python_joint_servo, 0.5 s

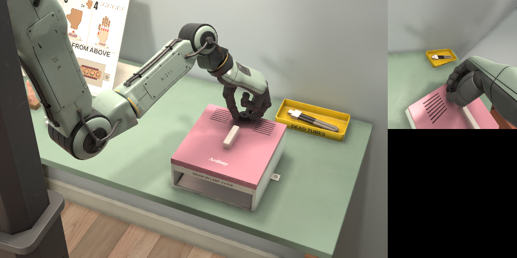R joints 25 6 102 -23 -78 39, 526 -281 118, 0 0 -100, 42 -91 1, 20, tips 15 35 148, 31 71 150, 7 77 150, -14 51 67. Torso joints 766. Base. Camera -609 -530 1017, 73 25 -64, 33 -94 1
arm.servo_j([0.439, 0.100, 1.779, -0.408, -1.366, 0.676])
arm.gripper.move(0.020)
arm.move_thumb(0.015, 0.035, 0.148)
arm.move_index(0.031, 0.071, 0.150)
arm.move_middle(0.007, 0.077, 0.150)
arm.move_ring(-0.014, 0.051, 0.067)
torso.move(0.766)
base.move(0.000, 0.000, 0.000)

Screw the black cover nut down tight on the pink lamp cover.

arm.servo_j([0.438, 0.145, 1.911, -0.401, -1.537, 0.605])
arm.gripper.move(0.043)
arm.move_thumb(0.019, 0.024, 0.148)
arm.move_index(0.030, 0.088, 0.149)
arm.move_middle(0.008, 0.089, 0.149)
arm.move_ring(-0.013, 0.048, 0.075)
